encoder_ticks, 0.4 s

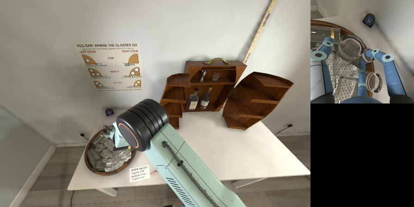R joints -47 50 102 33 -35 67, 501 471 123, 72 39 -57, 49 -87 4, 64, tips 0 -81 146, 16 10 147, -17 10 146. Torso joints 306. Base. Head -3 43. Camera 53 206 784, 73 -4 -68, -5 -100 0
1508,2615,3208,2422,1653,2813,64,0,-81,146,16,10,147,-17,10,146,306,0,0,2048,2016,2536

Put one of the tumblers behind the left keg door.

1510,2627,3198,2416,1652,2817,60,0,-77,147,13,8,147,-14,8,147,306,0,0,2048,2015,2536
